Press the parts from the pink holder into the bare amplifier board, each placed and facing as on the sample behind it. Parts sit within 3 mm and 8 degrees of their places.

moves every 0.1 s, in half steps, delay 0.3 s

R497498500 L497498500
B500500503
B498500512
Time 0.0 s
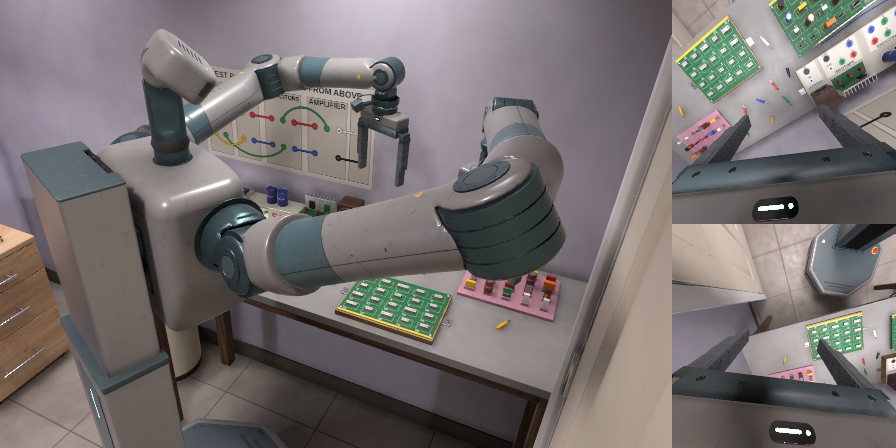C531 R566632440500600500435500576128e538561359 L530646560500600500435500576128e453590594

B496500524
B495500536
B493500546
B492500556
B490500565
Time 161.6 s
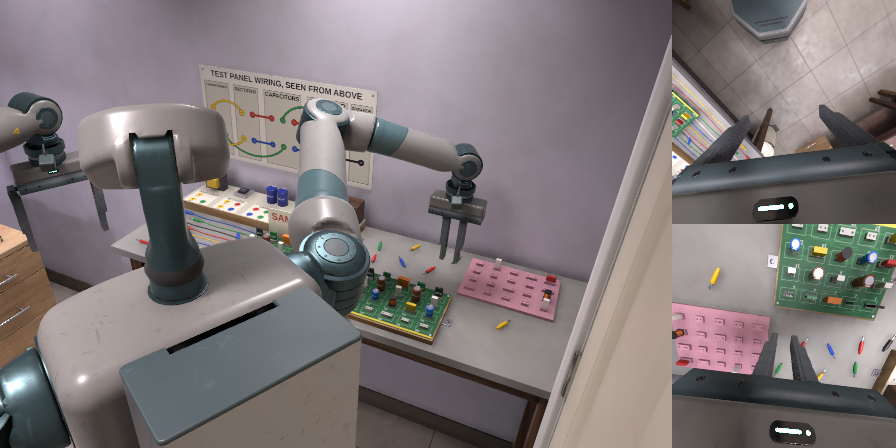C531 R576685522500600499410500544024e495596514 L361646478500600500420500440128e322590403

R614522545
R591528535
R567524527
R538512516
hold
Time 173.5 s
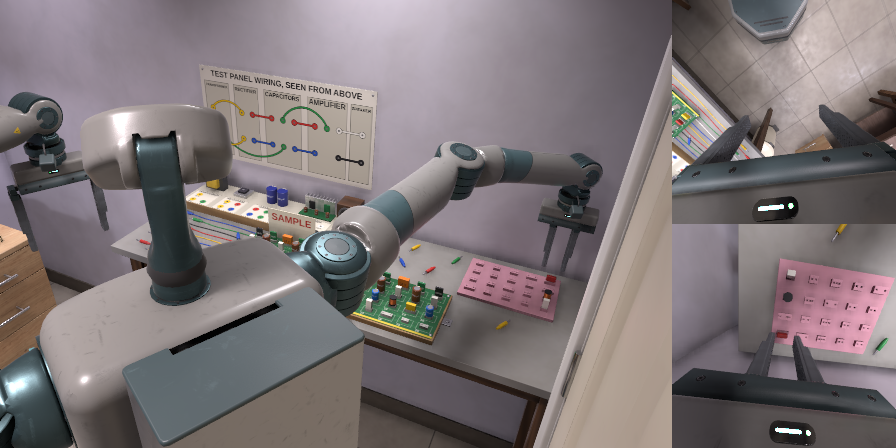C531 R642690520499600499411500545034e563611494 L361646478500600500420500440128e322590403

hold
R499524498
R496548498
R498558497
R499550498
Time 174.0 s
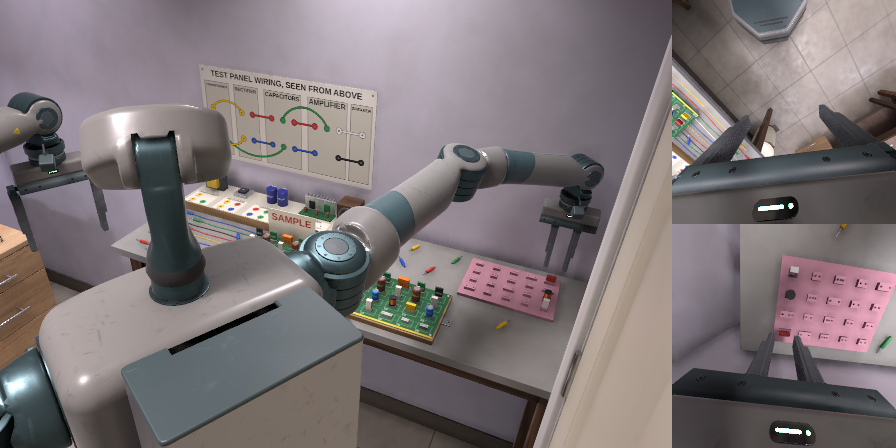C531 R643690521500600500411500545034e563611493 L361646478500600500420500440128e322590403

R500530497
R499514498
R498504497
hold
hold
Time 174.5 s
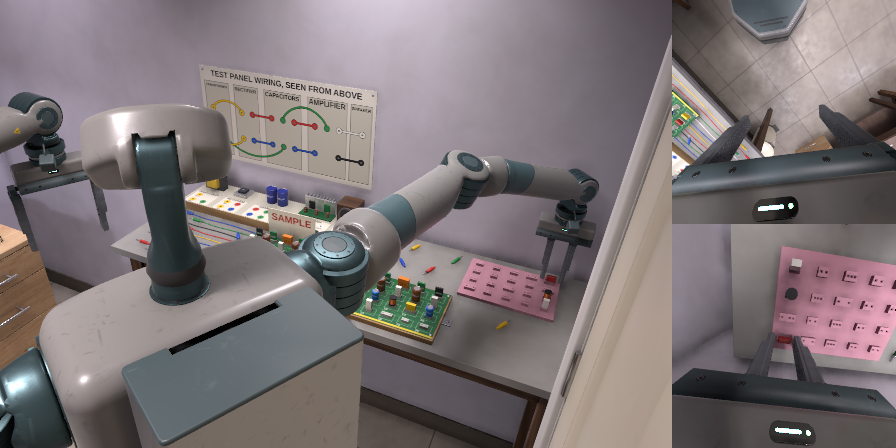C531 R643700521500600500411500545034e565615492 L361646478500600500420500440128e322590403

R499496496500500500466
hold
hold
R499498498
R499498498
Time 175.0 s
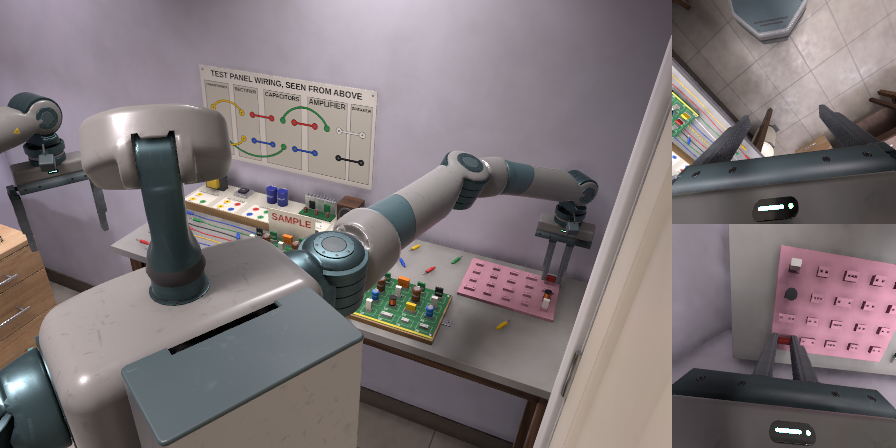C531 R643701521500600500411500545023e565615492 L361646478500600500420500440128e322590403

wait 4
R499496496
R498496494
hold
R498496497
hold
hold
R499484496
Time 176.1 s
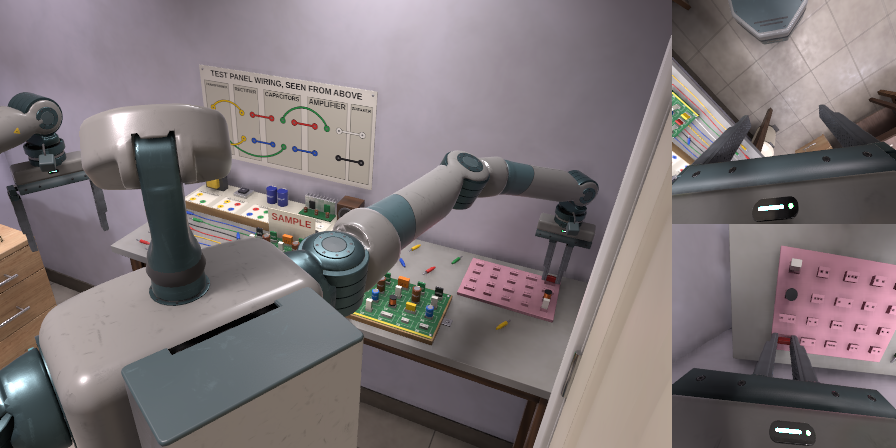C531 R643701521500600500411500545023e564615492 L361646478500600500420500440128e322590403

R499468496
R499444496
R495426497
R487422493
R470428488
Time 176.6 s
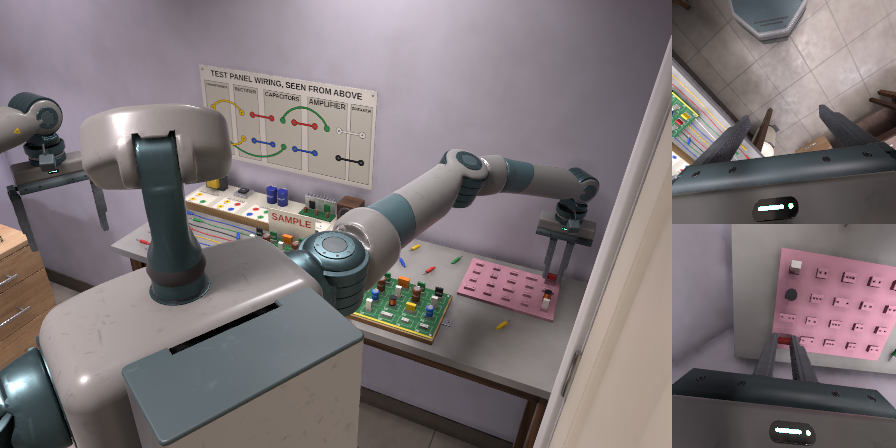C531 R643698521500600500411500545023e564614493 L361646478500600500420500440128e322590403

R441444480
R414458471
R390474464
R377486457498498501500
R370494455
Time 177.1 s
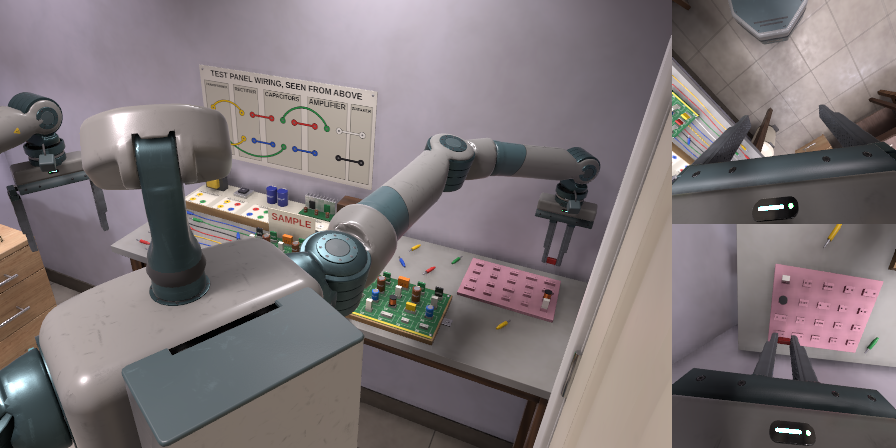C531 R637685519500600501411500545023e557608497 L361646478500600500420500440128e322590403

R369498453
R367498454
R366500453
R366500453
R366500453
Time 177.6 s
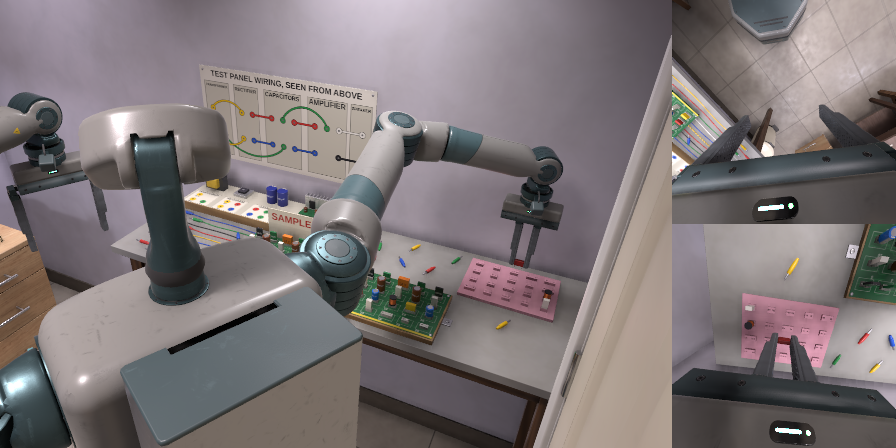C531 R613682511501600501410500544023e532600509 L361646478500600500420500440128e322590403

R367498454
R367498454
R367500454
R367500454
R367500454
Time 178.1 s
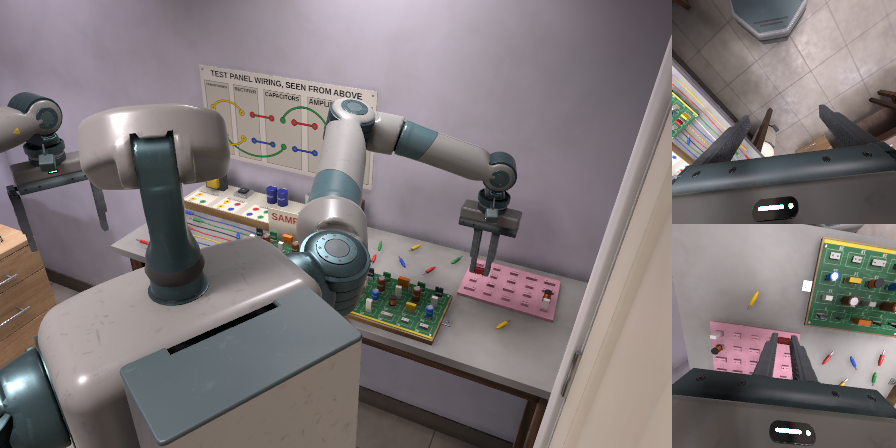C531 R586682502501600501410500544023e507595513 L361646478500600500420500440128e322590403

R367500454498498501500
R367500454
R370498455
R374498456
R384500459e385492461
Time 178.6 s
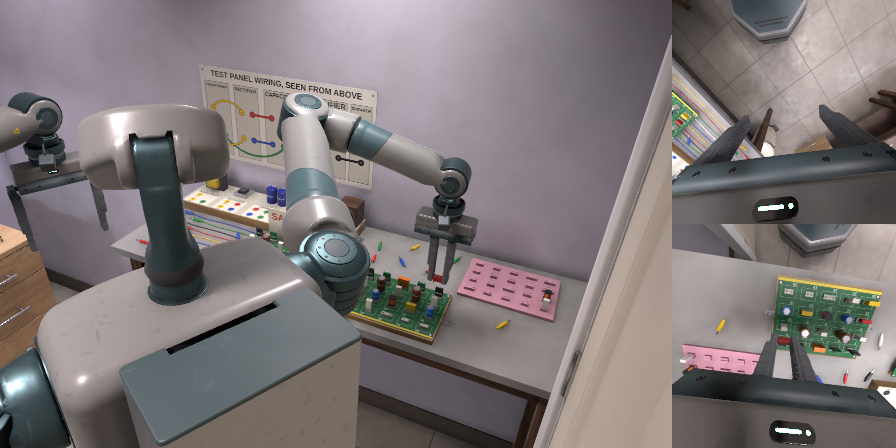C531 R559682494501600501410500544023e482592512 L361646478500600500420500440128e322590403

R404508466
R428518473
R459534484
R480550490
R495558497
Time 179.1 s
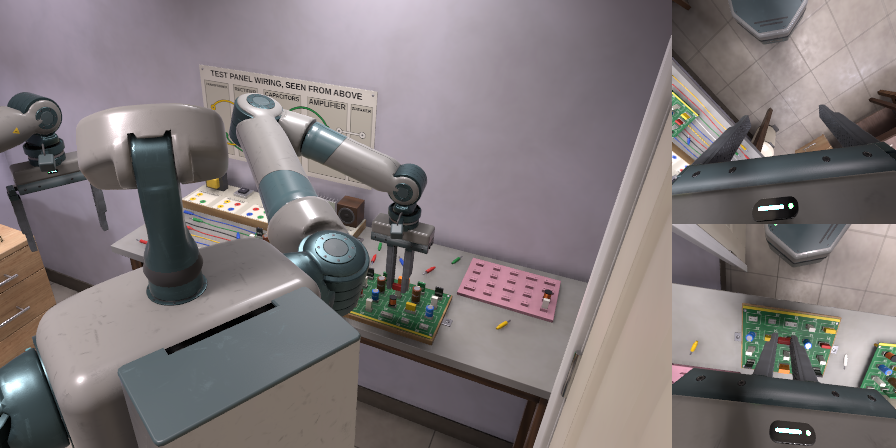C531 R535683486500600501410500544023e459590505 L361646478500600500420500440128e322590403

R500558497
R500542497
hold
hold
hold
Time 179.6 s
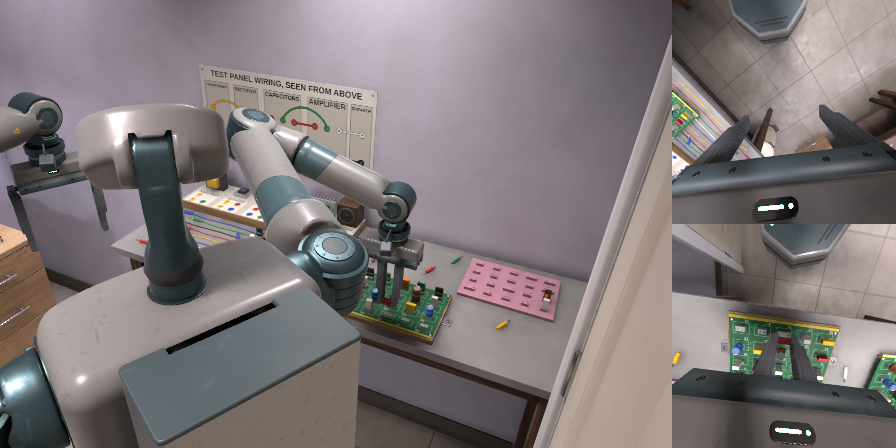C531 R531694485500600500410500544023e455598505 L361646478500600500420500440128e322590403

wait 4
R502498499
hold
hold
hold
R499504498
R499510498
R499516498
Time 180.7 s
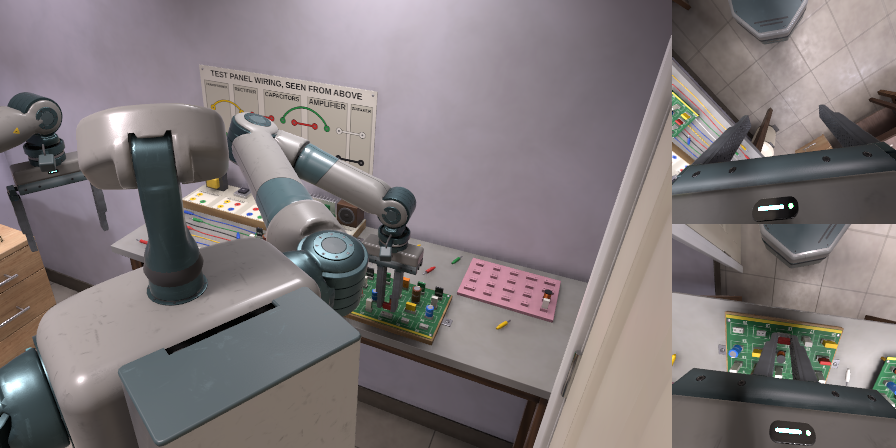C531 R532695485500600500410500544023e455600506 L361646478500600500420500440128e322590403

R499520498
R499526498
R498530497
R496526498
hold
